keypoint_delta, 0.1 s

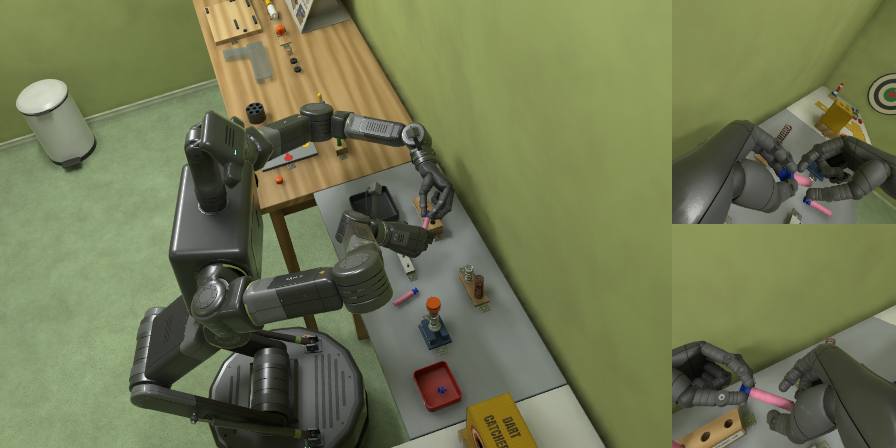R 33 1338 1077, 33 72 61, 88 0 -47, 13, tips 15 27 125, 15 67 125, 6 43 74, -10 40 66, -22 40 59. L 54 1326 1125, -41 38 -83, -90 1 44, 5, tips 15 -36 124, 24 -54 125, 6 -58 125, -10 -43 56, -22 -42 51. Base. Camera 1466, -11 76 64, 99 14 0

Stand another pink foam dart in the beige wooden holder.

R500500500496500502504500498t500500500i500500500m500500500r500500500l501499500 L500498501504505499496505503t501489496i499505498m500505498r499500500l501501501 B500500500
